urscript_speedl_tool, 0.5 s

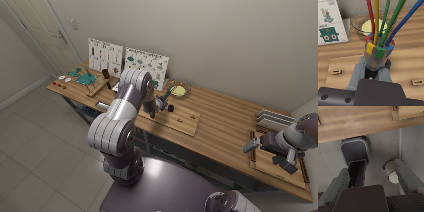R 403 495 142, 0 100 0, 91 0 -41, 94. L 38 638 549, 36 56 74, 78 25 -57, 24. Base. Head 24 52. Camera 807, 0 79 61, 100 0 0

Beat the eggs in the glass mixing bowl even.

speedl(in_tool([-0.001, 0.000, 0.000, 0.00, 0.00, 0.00]), a=5) # right
rq_move(0) # right
speedl(in_tool([-0.042, 0.009, 0.024, 0.00, -0.12, -0.53]), a=5) # left
rq_move(255) # left
set_base([0.000, 0.000, 0.000])
set_head([0.00, 0.00])
